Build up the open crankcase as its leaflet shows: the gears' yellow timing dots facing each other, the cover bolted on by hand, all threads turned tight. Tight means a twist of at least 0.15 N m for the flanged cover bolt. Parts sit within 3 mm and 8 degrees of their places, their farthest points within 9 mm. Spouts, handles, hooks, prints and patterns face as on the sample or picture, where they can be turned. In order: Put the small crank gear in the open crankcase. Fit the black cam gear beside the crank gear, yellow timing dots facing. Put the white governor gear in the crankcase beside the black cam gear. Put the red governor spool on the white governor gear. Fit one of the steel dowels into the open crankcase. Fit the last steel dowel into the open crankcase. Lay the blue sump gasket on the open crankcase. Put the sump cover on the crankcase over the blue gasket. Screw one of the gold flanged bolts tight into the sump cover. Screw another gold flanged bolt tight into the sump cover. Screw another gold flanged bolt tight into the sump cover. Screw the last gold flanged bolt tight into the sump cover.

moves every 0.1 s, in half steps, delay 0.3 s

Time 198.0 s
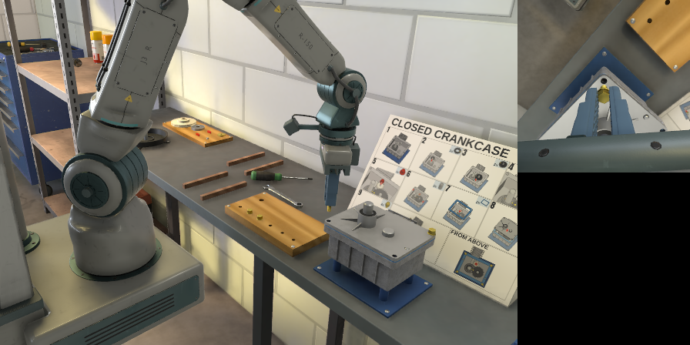C524 R540605448500600500504500600012e475494421

R500510500
R500520500
R501524502
R501524502
R500520500
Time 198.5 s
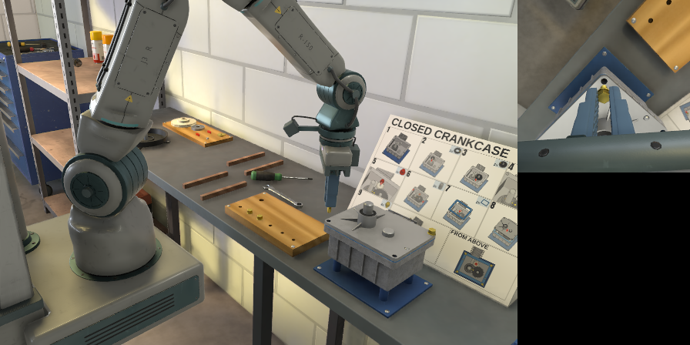C524 R540607448500600500504500600012e476494421

R500518500
R500516500
R500514500
R500508500
R500504500502500499500
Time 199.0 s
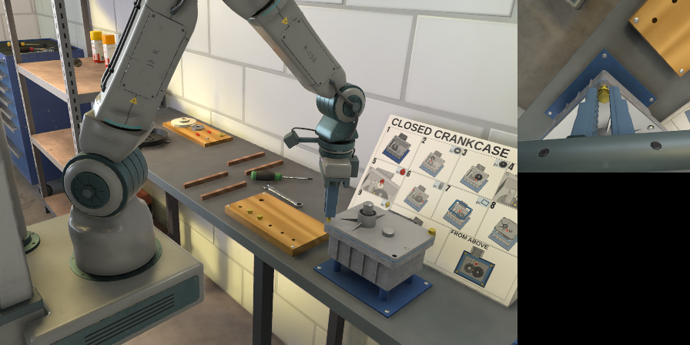C524 R541612448500600500504500600012e480496421

hold
hold
R502504499500546500500
R502504499500590500500
R502504499500610500500
R502504499500612500500
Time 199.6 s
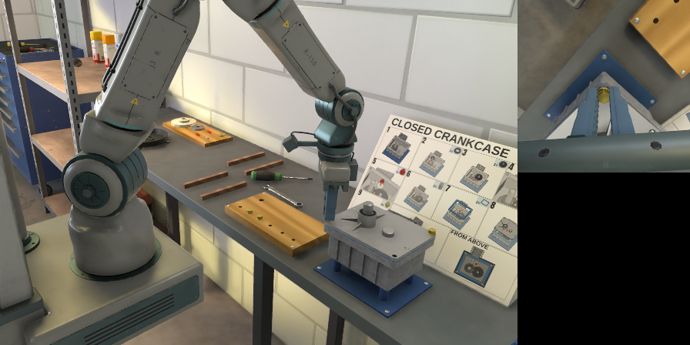C524 R540613448500600500507500600012e480496421

R502504499500612500500
R502504499500612500500
R502502499500614500500
R502502499500614500500
R502502499500612500500
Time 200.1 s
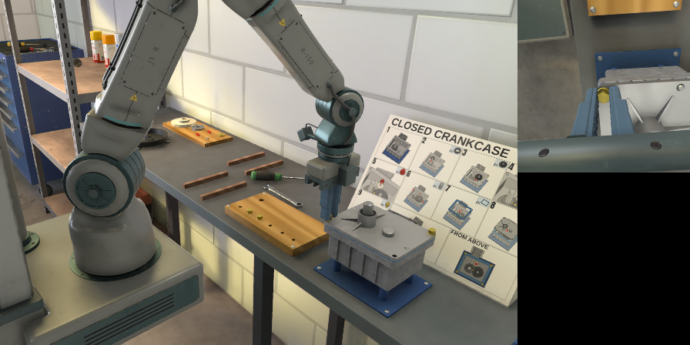C524 R540613448500600500587500549012e478495427

R502502499500612500500
R502502499500612500500
R502502499500612500500
R502502499500612500500
R502502499500614500500
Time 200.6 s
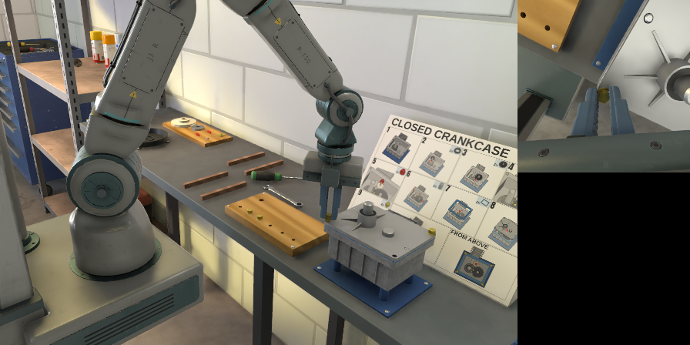C524 R540613448500600500588500452012e477495433

R502502499500614500500
R502502499500612500500
R502502499500612500500
R502500499500612500500
R502500499500612500500
